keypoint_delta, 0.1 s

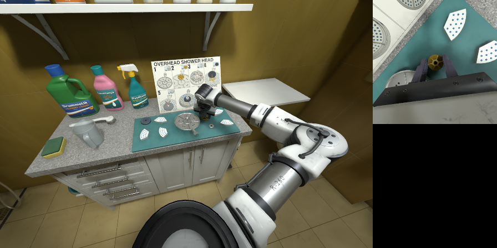R 111 470 555, 16 89 43, 93 1 -36, 38. Camera 501, 0 70 72, 100 0 0

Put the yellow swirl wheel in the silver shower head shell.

R491472495501500496492500504
